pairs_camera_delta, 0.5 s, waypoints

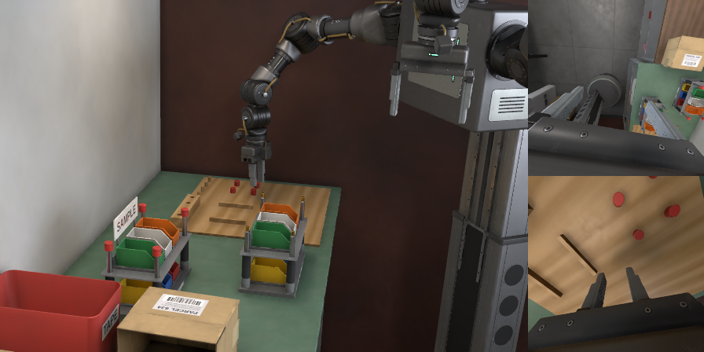R -22 13 2278, 1 96 29, 52 -26 82, 36. L 294 -114 1271, -4 94 33, -95 -14 29, 110. Base. Camera 840, 4 -94 -33

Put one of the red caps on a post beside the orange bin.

R: position x=-11 y=+5 z=+78 rotation rx=+2.1 ry=+3.1 rz=+4.8 | L: position x=+0 y=+1 z=+0 | base forward=+0 left=+0 turn_left=+0.0
